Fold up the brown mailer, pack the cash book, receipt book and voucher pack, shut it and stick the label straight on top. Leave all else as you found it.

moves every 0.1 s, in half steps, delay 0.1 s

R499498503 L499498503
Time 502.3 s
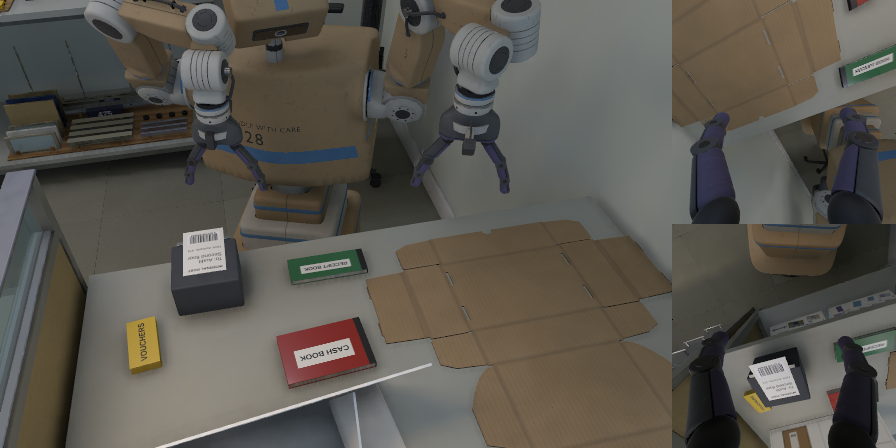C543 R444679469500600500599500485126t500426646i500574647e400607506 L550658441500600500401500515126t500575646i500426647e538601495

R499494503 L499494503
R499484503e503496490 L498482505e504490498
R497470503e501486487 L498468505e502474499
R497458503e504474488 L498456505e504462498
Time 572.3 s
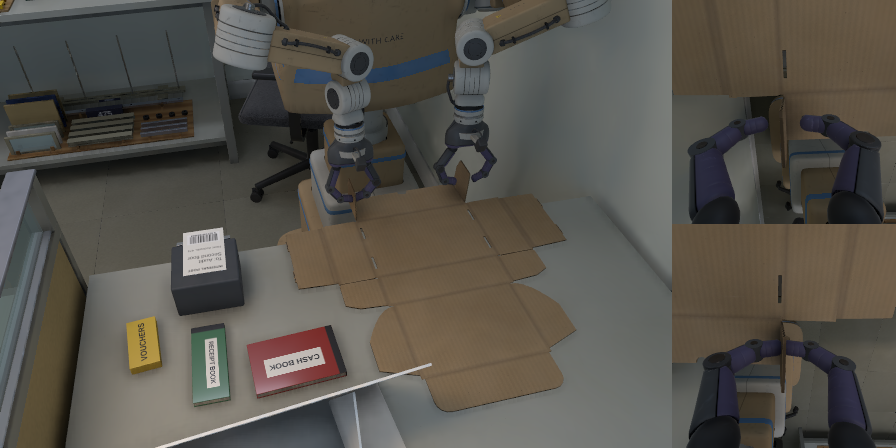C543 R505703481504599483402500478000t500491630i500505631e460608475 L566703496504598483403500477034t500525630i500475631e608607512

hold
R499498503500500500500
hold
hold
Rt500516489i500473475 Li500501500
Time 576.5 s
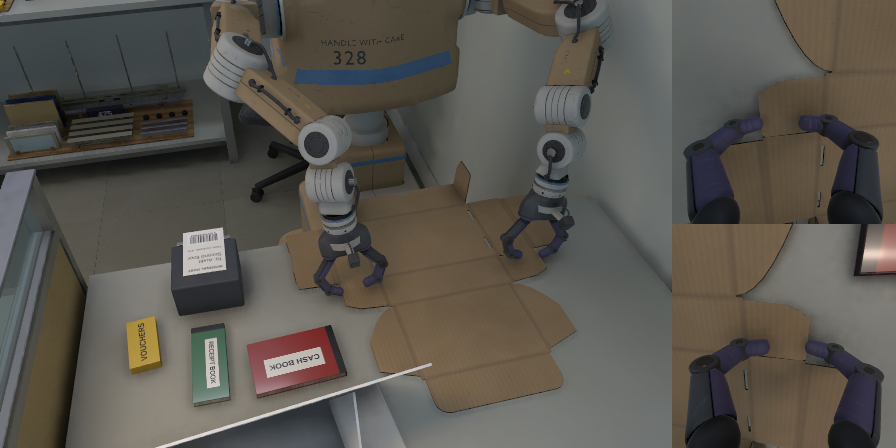C543 R506710427518597486404515478037t500477630i500530633e456619472 L590710447490597480404485477038t500523630i500469633e613620510

R511464506i500484495 L485462500i500515496
R519458509i500484494 L478456498i500516495
R529454512i500483494 L469452498i500517494
R541454516 L458454493i500518494
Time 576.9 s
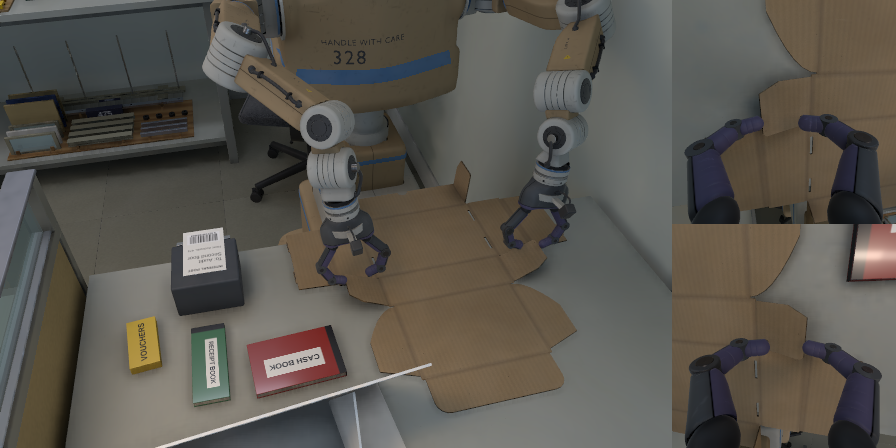C543 R508702427518597486404515478034t500477630i500527631e456615473 L589702446490597480404485477036t500523630i500471632e612616511

R545464516i500484495 L452464494i500517494
R532482515 L464482497i500514497
Ri500495501 L483496501i500507500
R502498506i500501503 Li500501503
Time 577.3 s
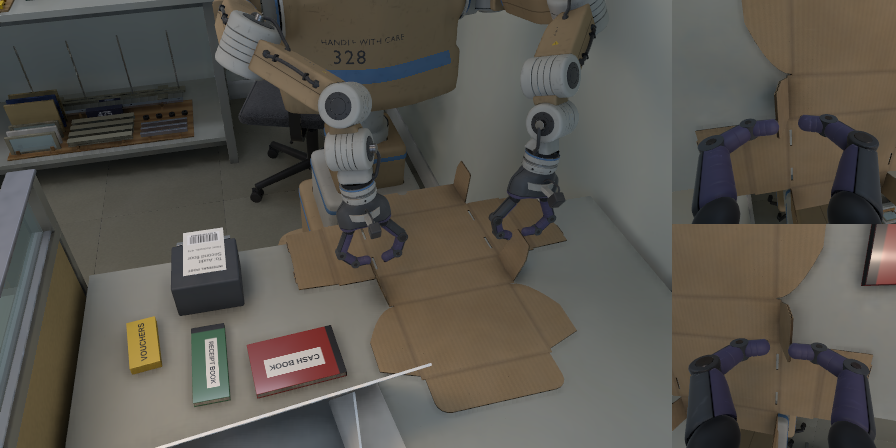C543 R515696429519597486404515477017t500477630i500511625e462611475 L582696445489597480404485477017t500523630i500489624e607612510

Ri500505504 Li500496505
Ri500507505 Li500493506
R497496503t500498500i500510506 L500496504t500502500i500489507
R490488502i500511506 L507488506i500487507
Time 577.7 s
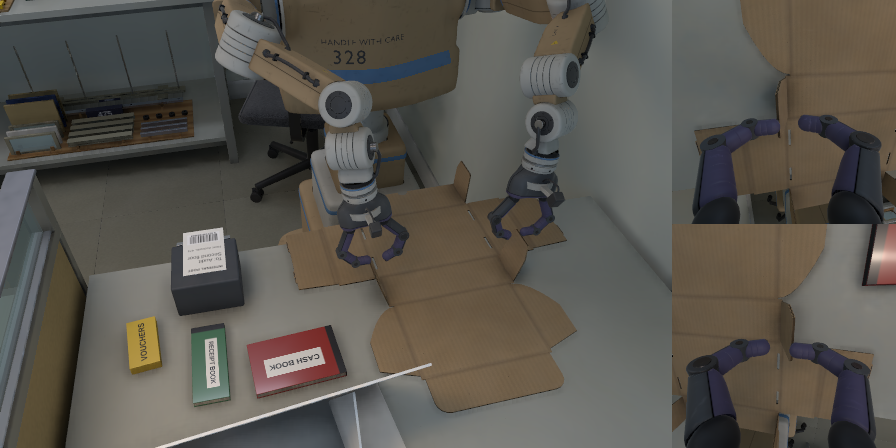C543 R515695429519597486404515477021t500477630i500514627e462611475 L582695445489597480404484477020t500523630i500487626e607612510

R477494496i500511505 L521494509i500488506
R455514490i500506501 L545514514i500493502
R444540490i500502499 L554540517i500498499
R452560494 L545560514
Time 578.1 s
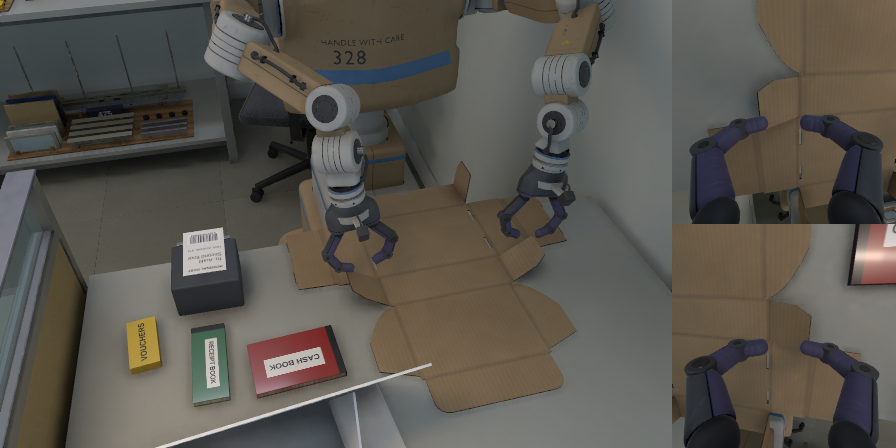C543 R508697428519597487404516477034t500475630i500525632e458611474 L589697447489597480404484477034t500525630i500475632e611612511

R478562498i500499499 L521560509
R509546505 L487546501
R531512511 L465514495
R535476512 L461476494
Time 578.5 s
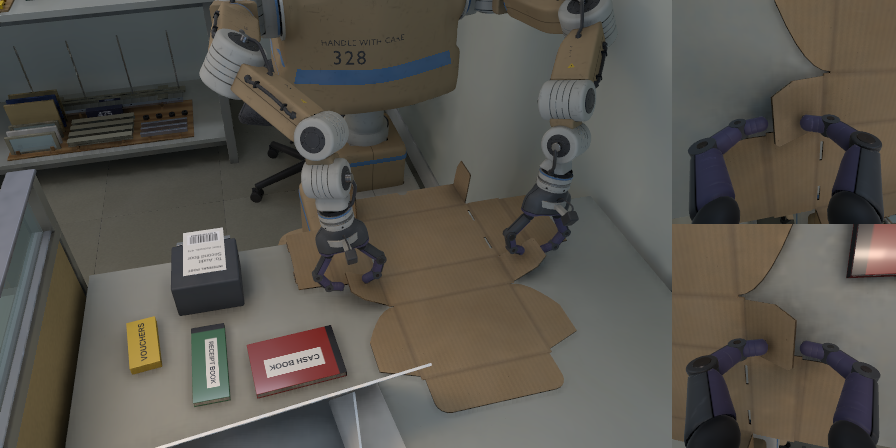C543 R506709427519597487404516477033t500475630i500525631e455618472 L590708447489597480404484477034t500525630i500475631e614619511

R537454511 L464454495
R540452514 L459454495
R547460515 L451460492
R549472514501500497500 L448470489499500503500
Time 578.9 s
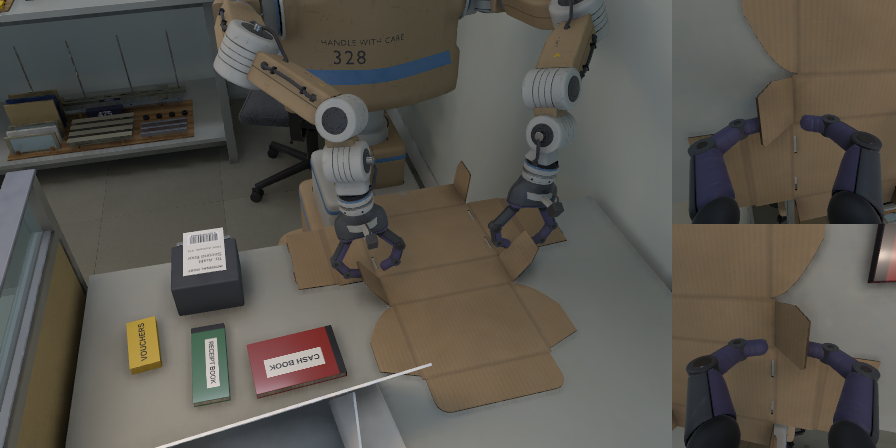C543 R515700429519597486404516477033t500475630i500525631e461614474 L582701445489597480404484477034t500525630i500475631e609615509

R553480517502500495500 L446480490498500505500i500501499
R553492517503500490500 L444492490497500510500
R550502516503500486500 L446502490495500515500i500502499
R545514514504500479500 L451512492495500519500
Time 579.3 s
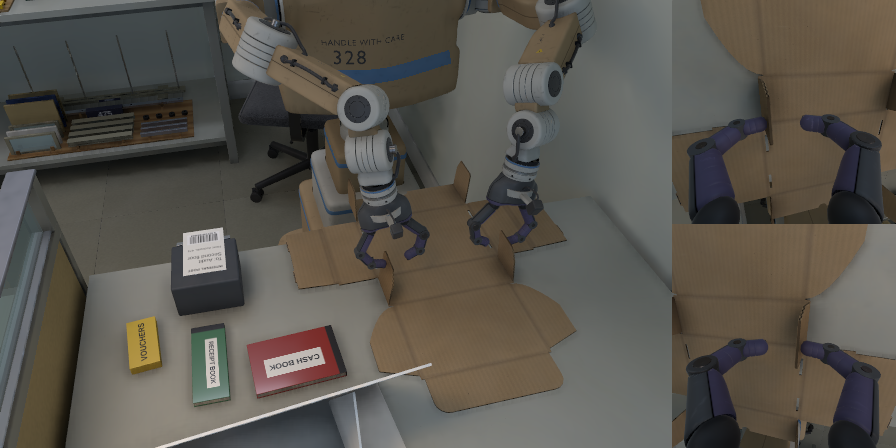C543 R526698432524596488405521478034t500475630i500525631e468614476 L570698442484596478405479477034t500525630i500474631e602615507

R538522513504500479500 L461522494494500522500i500502499
R528528510504500479500i500498499 L470528495496500521500
R521530509503500481500i500499500 L478530498496500517500
R513528505502500488500i500499500 L485528500496500510500
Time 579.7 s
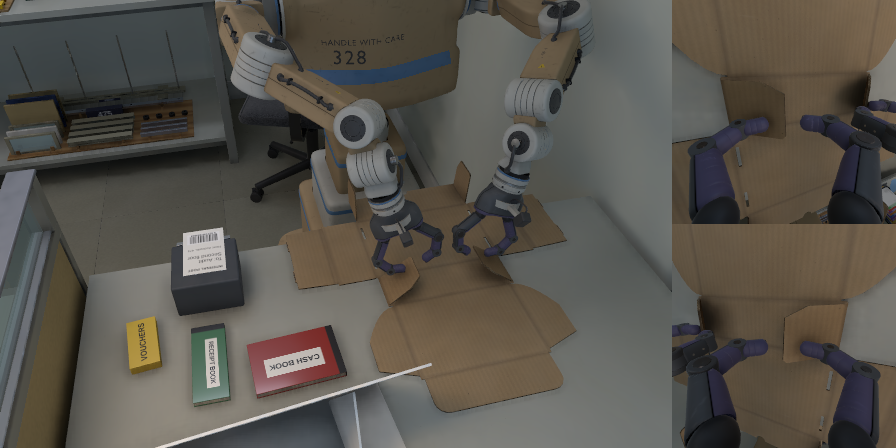C543 R534703434538592491409535479033t500475630i500524630e467620474 L562703440470592476409465478033t500525630i500476630e604621507

R509524505 L490524502498500505500i500501501
R504518505501500497500 L494518502499500503500
R502510504 L496512502i500500501
R499504503i500500501
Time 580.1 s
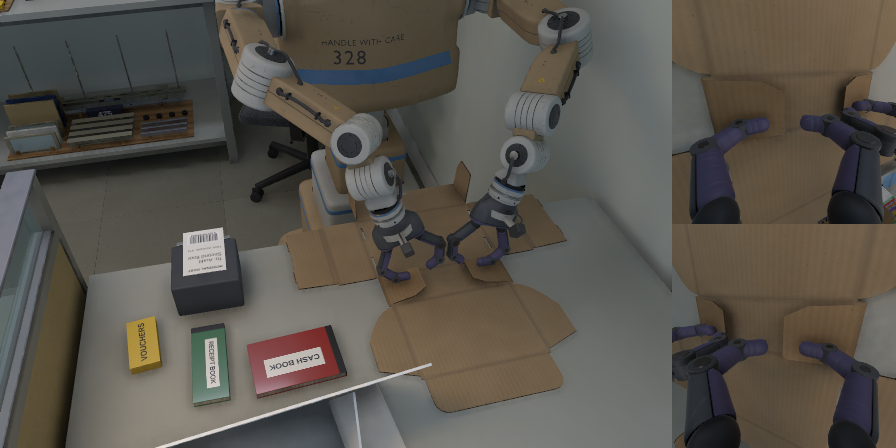C543 R536708434541591492410539479032t500475630i500524630e466625474 L560708440467591474410461479032t500525630i500477630e604626507

Li500498501
Ri500501501
hold
Li500497502
Ri500502501
Ri500503502
R497490503497500503500 L502492504500500496500i500496502
R492474501496500512500 L507474506504500488500
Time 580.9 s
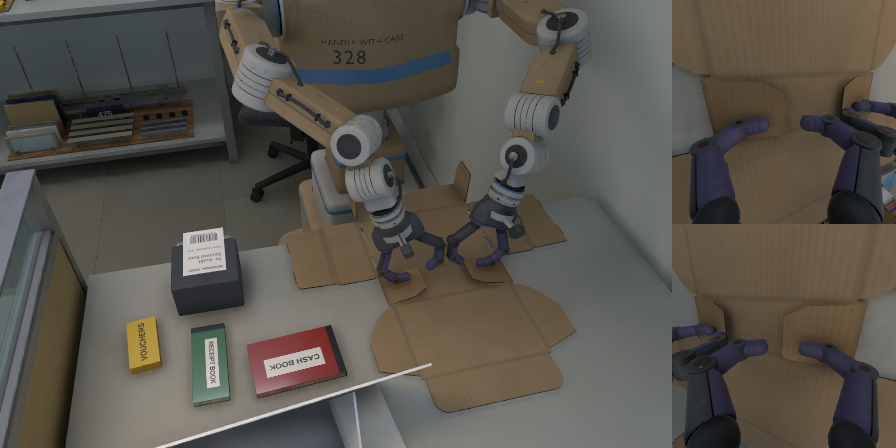C543 R536708434541591492410539479032t500475630i500523630e467625474 L560708440467591474410461479032t500525630i500477630e604626507

R480460498496500521500 L516458508505500481500
R466452497494500526500 L531454511505500474500
R456460494492500527500 L541462516506500472500
R449472491492500529500i500499499 L548472517508500471500i500501500
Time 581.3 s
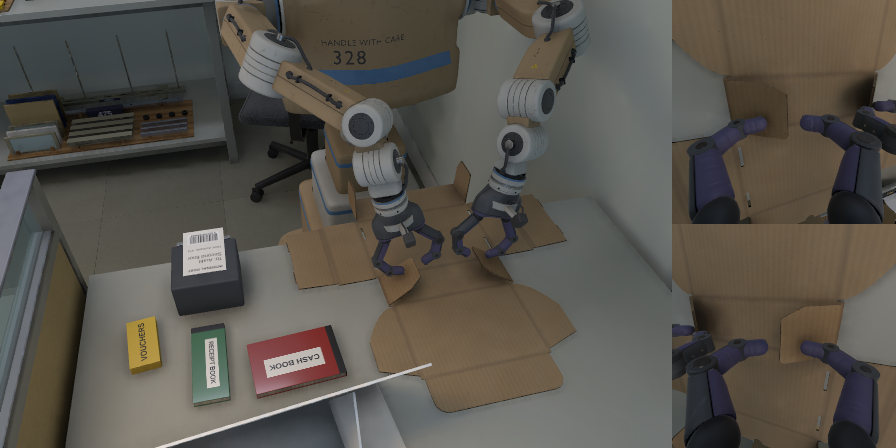C543 R532702433529595489406526478034t500475630i500526632e471618476 L564702441479595477406473478035t500525630i500474632e600619506

R444482495492500529500 L550480521508500471500i500502499
R445486508489502526500 L547486530503500471500
R456490514488502522500 L534490531498500475500
R476492510 L517494519498500486500
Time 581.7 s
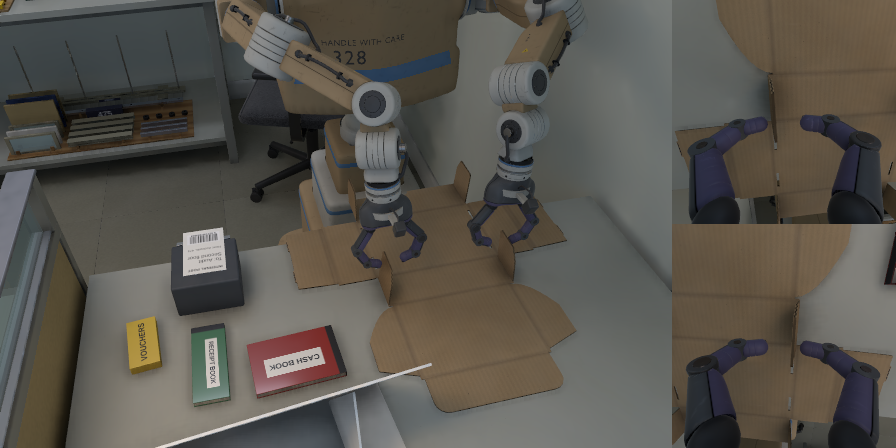C543 R521698432510598483403506477033t500475630i500525631e473612478 L575698445498598480403494477034t500525630i500475631e598613507

R493496505
L499498503
hold
hold
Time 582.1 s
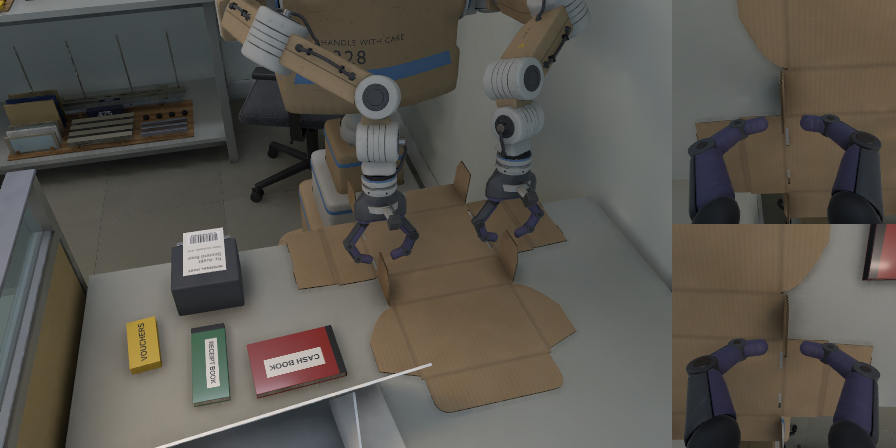C543 R518697433505598480403500477033t500475630i500525631e473611478 L577698447505598480403500477034t500525630i500475631e598611507

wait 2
R497498503
hold
R497496503
hold
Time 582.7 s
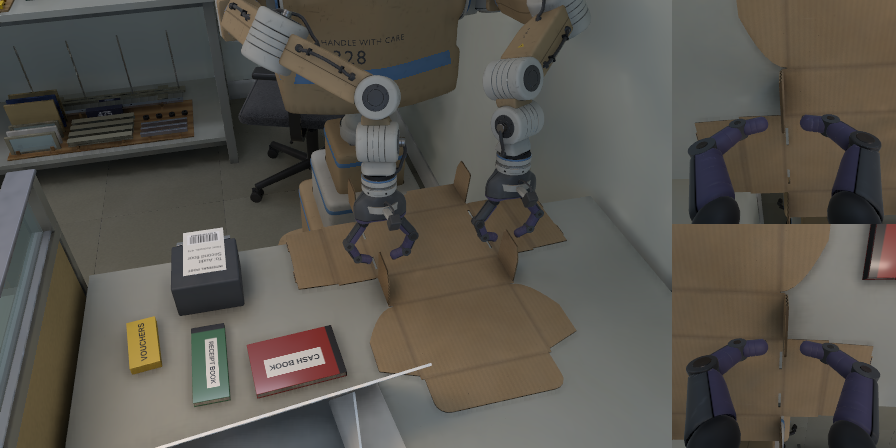C543 R518698433505598480403500477033t500475630i500525631e473611478 L577697447505598480403500477034t500525630i500475631e598611507

hold
R503482512 Lt500496500i500505500
R511470521498500501500
R526478543491500499500 Lt500496500i500505500
